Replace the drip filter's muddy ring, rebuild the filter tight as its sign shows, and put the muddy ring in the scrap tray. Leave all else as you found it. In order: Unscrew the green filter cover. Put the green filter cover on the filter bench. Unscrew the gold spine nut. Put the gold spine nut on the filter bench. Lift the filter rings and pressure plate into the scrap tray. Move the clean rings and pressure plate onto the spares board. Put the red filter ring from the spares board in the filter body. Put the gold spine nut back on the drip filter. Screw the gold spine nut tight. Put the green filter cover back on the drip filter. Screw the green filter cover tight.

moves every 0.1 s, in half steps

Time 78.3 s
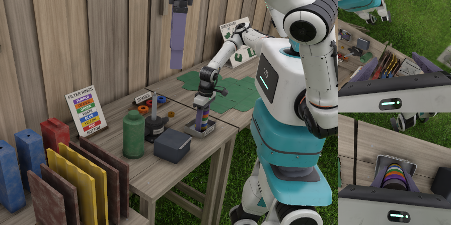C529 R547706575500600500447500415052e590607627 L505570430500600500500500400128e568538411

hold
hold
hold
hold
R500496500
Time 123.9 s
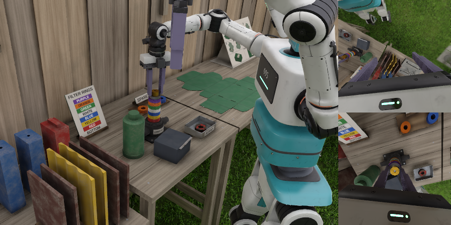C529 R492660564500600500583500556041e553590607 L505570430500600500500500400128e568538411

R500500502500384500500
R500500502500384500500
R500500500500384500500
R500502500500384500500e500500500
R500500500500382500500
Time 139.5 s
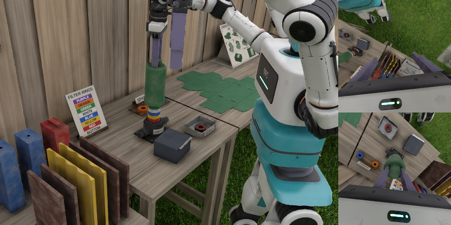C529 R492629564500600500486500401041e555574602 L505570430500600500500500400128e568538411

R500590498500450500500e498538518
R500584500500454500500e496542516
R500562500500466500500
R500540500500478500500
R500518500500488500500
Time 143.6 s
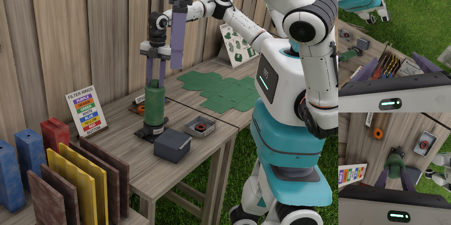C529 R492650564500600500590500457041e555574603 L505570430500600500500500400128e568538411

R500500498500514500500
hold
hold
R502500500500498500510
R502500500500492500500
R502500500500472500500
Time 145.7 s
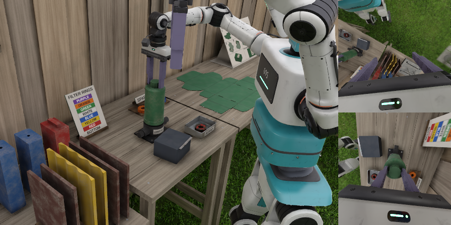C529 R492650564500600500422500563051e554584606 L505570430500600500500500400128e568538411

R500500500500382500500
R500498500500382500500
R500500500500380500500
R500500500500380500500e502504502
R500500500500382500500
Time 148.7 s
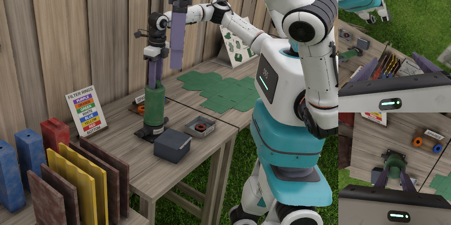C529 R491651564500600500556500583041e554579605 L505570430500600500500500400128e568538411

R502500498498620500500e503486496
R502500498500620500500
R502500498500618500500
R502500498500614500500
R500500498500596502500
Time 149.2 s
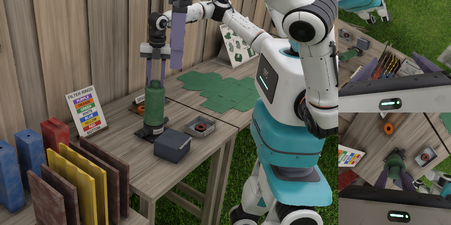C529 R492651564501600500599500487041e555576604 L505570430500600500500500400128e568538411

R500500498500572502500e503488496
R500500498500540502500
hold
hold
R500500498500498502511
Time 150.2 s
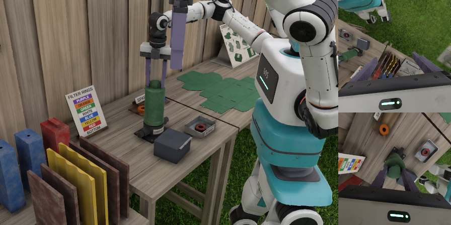C529 R492651564500600500600500492052e555576604 L505570430500600500500500400128e568538411

R500502500500384500500e499510504
R500500500500382500500
R500500500500382500500
R500500502500382500500
R500500500500382500500e499508504
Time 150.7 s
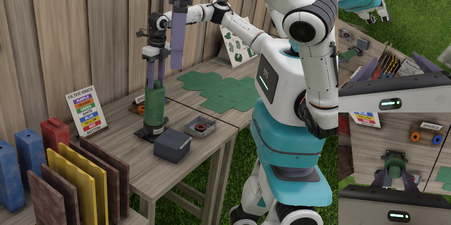C529 R492651564500600500561500579052e554580605 L505570430500600500500500400128e568538411

R500500500500382500500
R500500500500380500500
R500502500500380500500
R498500500500382500500e500506502
R500500500500382500500
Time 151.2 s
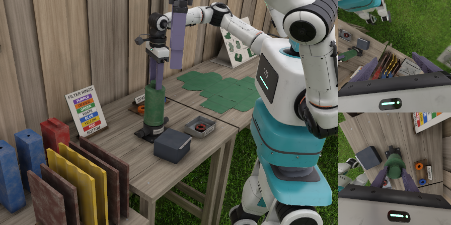C529 R492651564500600500447500585052e554583606 L505570430500600500500500400128e568538411

R500498498500382500500
R500500500500382500500
R500500500500382500500e502504502
R500500500500382500500
R500500500500380500500
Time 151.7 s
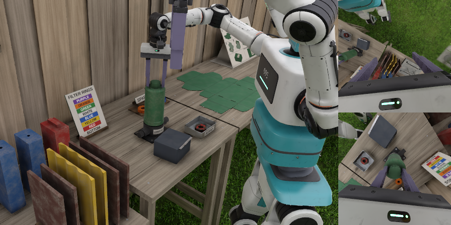C529 R492651564500600500400500490052e554585606 L505570430500600500500500400128e568538411

R500502500500380500500
R500502500500382500500e498504500
R500500500500382500500
R500498500502382500500
R500500500502386500460
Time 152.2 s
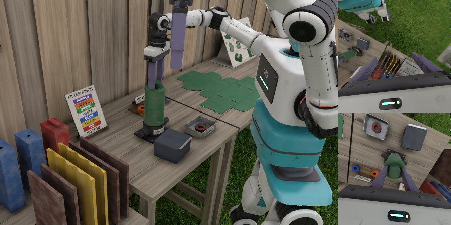C529 R492651564500600500465500406052e553587607 L505570430500600500500500400128e568538411

R500500500500404500460
R500500500500432500460e500498500
R498500498500486500460
R498500498500542500500
R498500498500584500500
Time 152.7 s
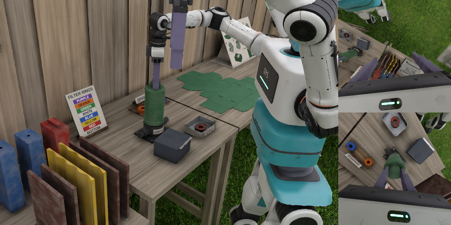C529 R492651564500600500499500400041e553587607 L505570430500600500500500400128e568538411

R498500498500608500500
R498500500500618500500e502490498
R500500500500620500500
R500500500500620500500
R500500500500618500500e499490496
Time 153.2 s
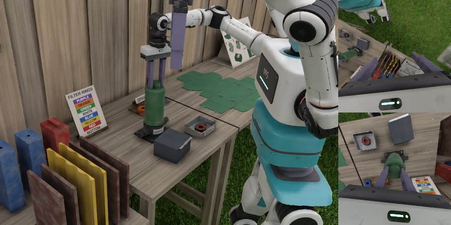C529 R492651564500600500412500452041e553586607 L505570430500600500500500400128e568538411

R500500500500618500500
R500500500500618500500
R500500500500618500500e502490498
R502500500500620500500
R502500500500620500500
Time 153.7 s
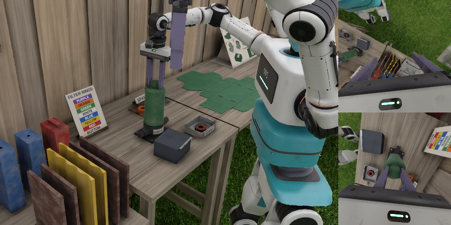C529 R491651564500600500418500558041e553583606 L505570430500600500500500400128e568538411

R502500500500618500500e504488499
R502500500500618502500
R502500500500618502500
R502500498500618500500
R502500498500618500500e503486496
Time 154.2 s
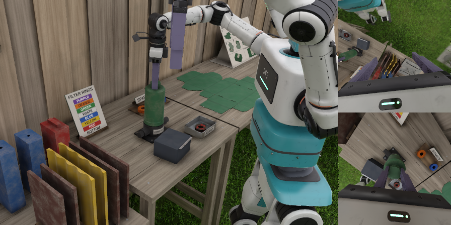C529 R491651564500600500515500599041e554581605 L505570430500600500500500400128e568538411

R502500498500618500500
R502500498500618500500
R502500498500618500500
R502500498500618500500e503486496
R503500496500618500500
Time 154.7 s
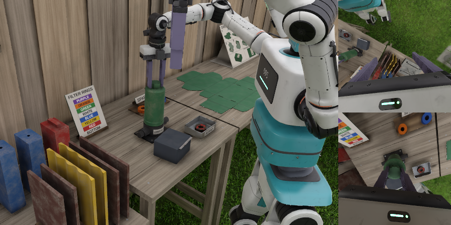C529 R492652564500600500595500531041e554578604 L505570430500600500500500400128e568538411

R503500496500616500500
R501500496500596500500
R501500496500572500500e503488494
R500500498500540502500
hold
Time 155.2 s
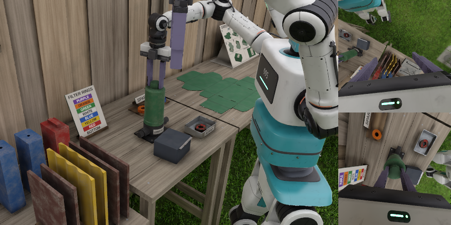C529 R492652564501600500589500455041e555575603 L505570430500600500500500400128e568538411

hold
hold
R500500498500498500511
R500500498500492500500
R500500498500470502500
R500500500500446500500
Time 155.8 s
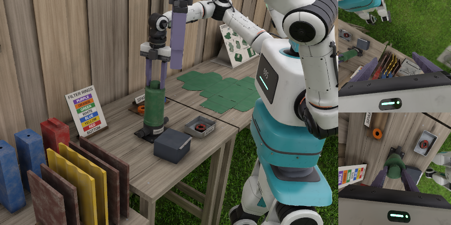C529 R492652564500600500593500463052e555575604 L505570430500600500500500400128e568538411

R500500500500418500500
R500500500500396500500
R500500500500384500500e499508504
R500500500500382500500
R500500500500382500500
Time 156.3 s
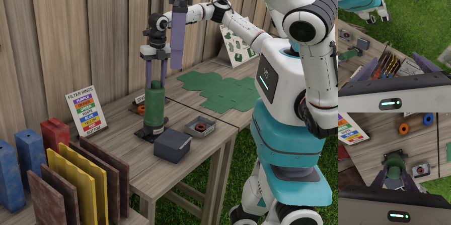C529 R492652564500600500584500554052e554578605 L505570430500600500500500400128e568538411

R500502500500384500500
R498500500500384500500
R500500500500382500500e500506502
R500500500500382500500
R500500500500382502500
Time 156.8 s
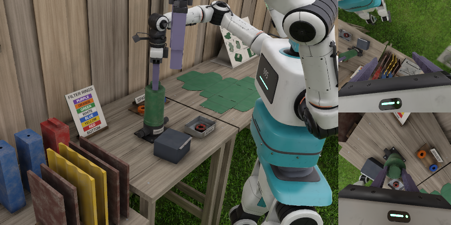C529 R492652564501600500490500600052e554582605 L505570430500600500500500400128e568538411

R500500500500382500500
R500500500500382500500e496506499
R500500500500384500500
R500500500500384500500
R500500500500382500500
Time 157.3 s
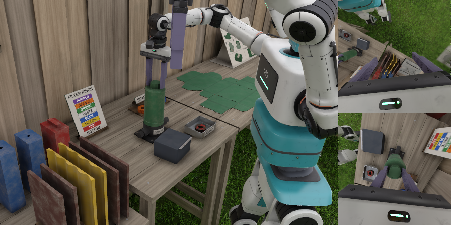C529 R492652564500600500407500537052e554584606 L505570430500600500500500400128e568538411

R500500500500382500500e500506502
R500500500500382500500
R500500500500382500500
R500500500500384500500e498504500
R500500500500388500460
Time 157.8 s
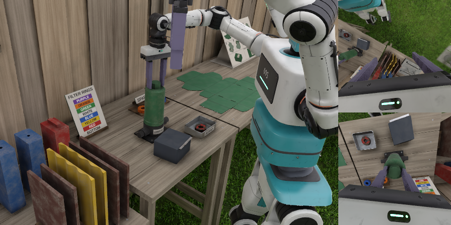C529 R492652564500600500425500434052e553586607 L505570430500600500500500400128e568538411

R500500500502404500460
R500500500502432500460
R500500500500486500500
R500500500500536500460
R500502498500576500490e500492498
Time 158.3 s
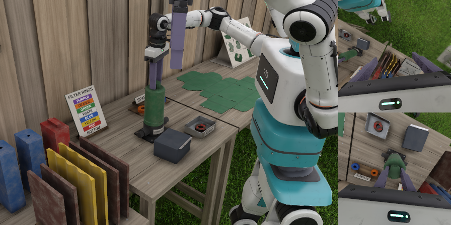C529 R492652564500600500454500411041e553587607 L505570430500600500500500400128e568538411

R500502498498598500490
R500502500498606500490
R500502500500608500500
R500502500500608500500e502490498
R500502500500608500500
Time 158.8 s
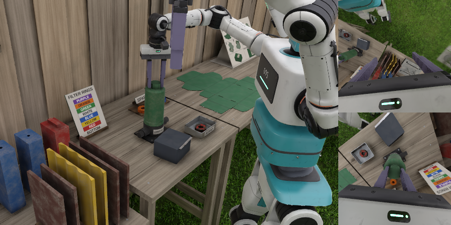C529 R492652564500600500401500488041e553585606 L505570430500600500500500400128e568538411

R500502500500608500500
R500502500500608502500
R502502500500608502500e502488498
R502502500500608502500
R502502500500608500500
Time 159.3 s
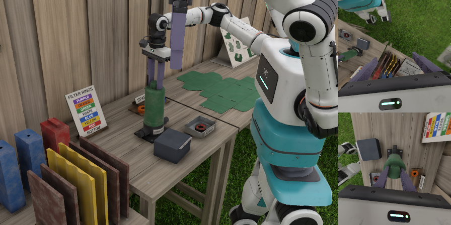C529 R491652564500600500437500578041e554583606 L505570430500600500500500400128e568538411

R502502500500608500500
R502502498500608500500e504488499
R502502498500606500500
R502502498500596500500
R502500498500582500500
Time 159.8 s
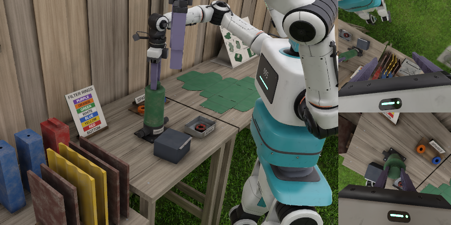C529 R491652564500600500529500596041e554581605 L505570430500600500500500400128e568538411

R502500498500564500500
R502500498500550500500
R500500500500530500500
R498500500500514500500
hold
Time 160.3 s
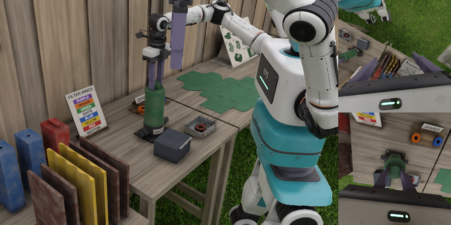C529 R492652564500600500559500581041e554580605 L505570430500600500500500400128e568538411

hold
R500500500500506500534
hold
hold
hold
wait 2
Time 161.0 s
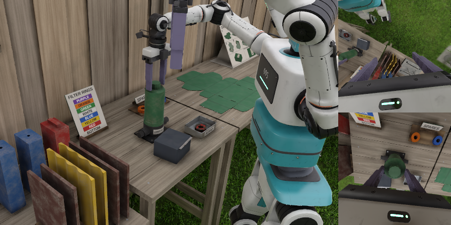C529 R492652564500600500561500580075e554580605 L505570430500600500500500400128e568538411

hold
hold
R500494500
R500482500
R500460500e505480495
R500434500e505470491
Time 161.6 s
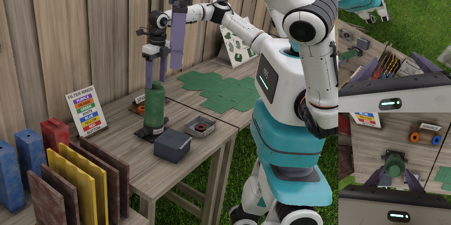C529 R492648564500600500561500579075e555578605 L505570430500600500500500400128e568538411

R500418500e506468489
R500416500
R500430500
R500450500
R500472500
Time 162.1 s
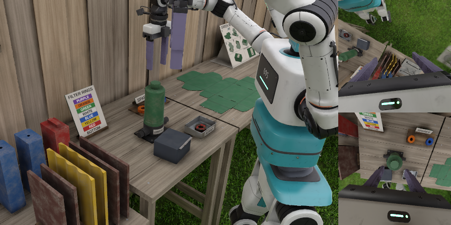C529 R492628564500600500561500579075e556571602 L505570430500600500500500400128e568538411

hold
hold
hold
hold
hold
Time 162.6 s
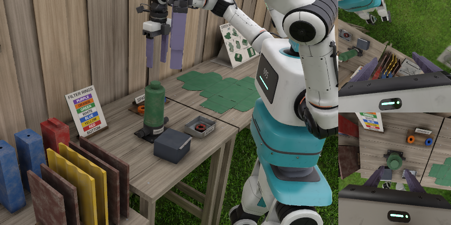C529 R492627564500600500561500579075e556571602 L505570430500600500500500400128e568538411

hold
hold
hold
hold
hold
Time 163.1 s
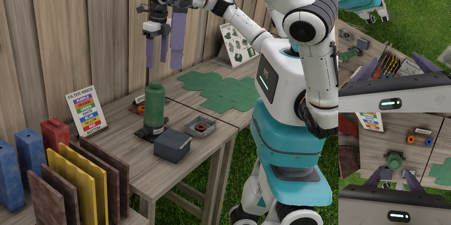C529 R492627564500600500561500579075e556571602 L505570430500600500500500400128e568538411

done
